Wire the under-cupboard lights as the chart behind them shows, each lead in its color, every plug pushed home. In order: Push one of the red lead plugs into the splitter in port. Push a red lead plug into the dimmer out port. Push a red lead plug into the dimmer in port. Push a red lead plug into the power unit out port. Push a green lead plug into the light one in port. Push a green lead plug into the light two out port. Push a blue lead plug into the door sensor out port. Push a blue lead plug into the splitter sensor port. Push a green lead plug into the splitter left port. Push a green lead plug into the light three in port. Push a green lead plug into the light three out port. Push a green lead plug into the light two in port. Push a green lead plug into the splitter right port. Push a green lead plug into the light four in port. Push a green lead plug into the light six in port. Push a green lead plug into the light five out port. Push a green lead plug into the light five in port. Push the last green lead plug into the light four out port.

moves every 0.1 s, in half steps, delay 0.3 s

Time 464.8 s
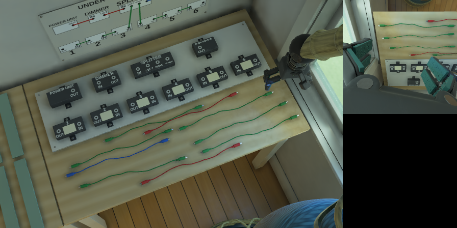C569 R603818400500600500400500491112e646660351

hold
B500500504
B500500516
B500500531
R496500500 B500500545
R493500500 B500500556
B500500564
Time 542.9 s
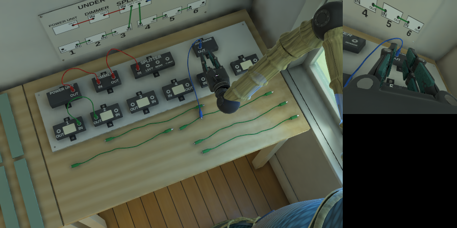C569 R542863446470531590592484536024e621749415

R521496445452508459500
R521498450451520469500
R521502453451530481500
R521504453450538490500
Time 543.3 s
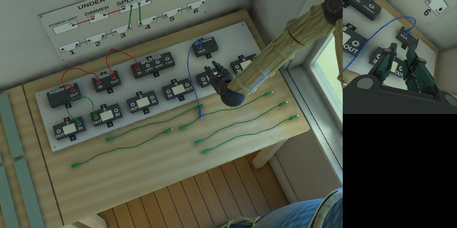C569 R547862434479564574580469551024e619723411

R521506453446546500500
R519506454446548507500
R517510455450546514500
R516512457456540517500
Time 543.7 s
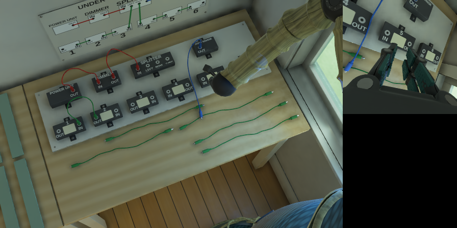C569 R553863422505590543587475542024e613711406

R516514460465530516500
R513516464477520512500
R511516468487510506500
R507512477
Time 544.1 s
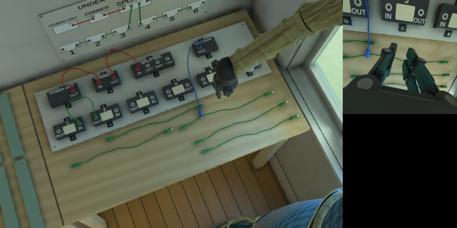C569 R557865412503600509598495518024e628713408

hold
hold
R500500500
hold
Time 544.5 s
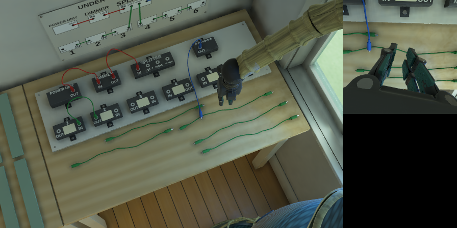C569 R559868407500600500599500512024e635718410

hold
R475502497
R450504495500498500503
R426514493
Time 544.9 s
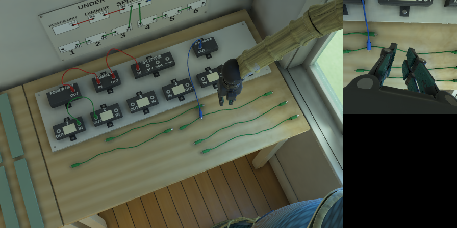C569 R559868407500600500599500512024e635718410

R412522490500496500517
R418528488
R434530491501498502500
R458528493501498502500
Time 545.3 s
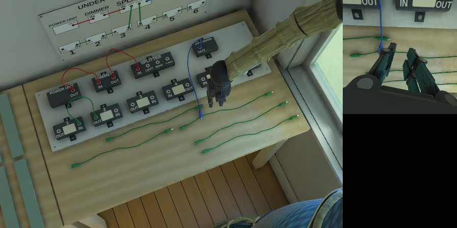C569 R547870405500600500599500513031e626720410

R476522496
R490512499
R497504499
hold
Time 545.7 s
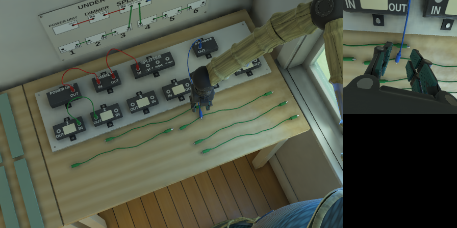C569 R534876404500600500599500516043e612727411

hold
hold
hold
R502500499
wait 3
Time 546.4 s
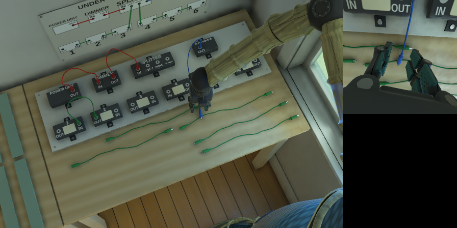C569 R533877404500600500599500516043e610728411

R505516501513500502478
R510528501523498503500
R506522499517498501500
R501512497508500502500
R502510499503500501500
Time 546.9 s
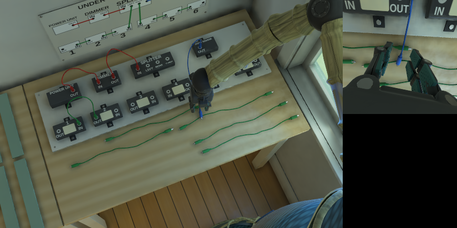C569 R534878404499600502599500515042e608727410

R503512501
R500510500
R499508498
hold
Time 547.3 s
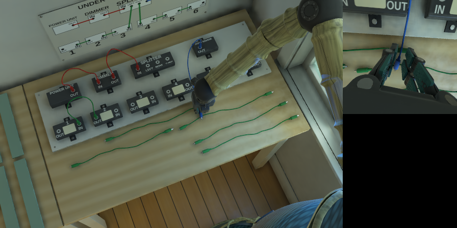C569 R535882404498599512599500516021e603727409

R500500500500500500480
hold
hold
hold
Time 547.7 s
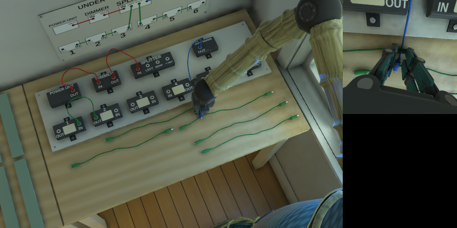C569 R535885404498599512599500516020e602728409

hold
hold
R496474505503500501500
R490448511510500501500
R479436527528498504500
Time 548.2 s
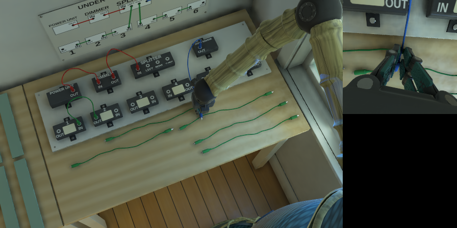C569 R535885404498599512599500516011e602728409

R466436544548498506500
R454444556562498510500e456480482
R451456562568498513500
R450468568572498515500
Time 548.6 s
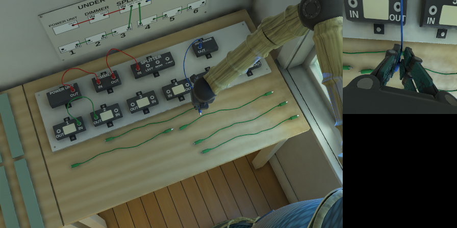C569 R533876407496597522599500517011e601721406

R446474570577498515500
R443478572577498515500e406566480
R444484573577498515500
R444494578571498513500e437608492
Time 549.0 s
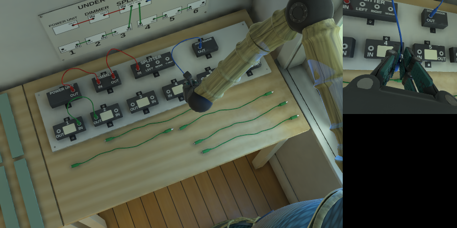C569 R524866419489580559598500518011e591721403

R448504580564498510500e456620496
R460516578547498509500e462598490
R468524566529496506500
R478524548513498502500
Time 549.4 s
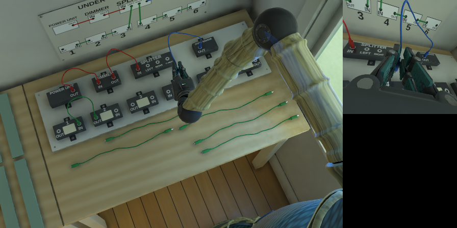C569 R510861437481530593598500520011e574738400

R487520533
R495514519
R500506507
R500502500
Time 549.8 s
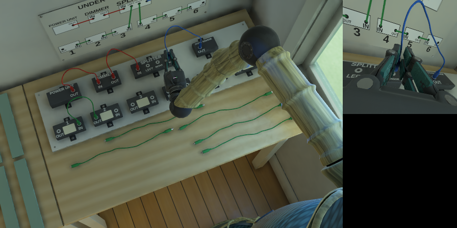C569 R503865452479506598598500521011e568755398

hold
hold
hold
R500506500
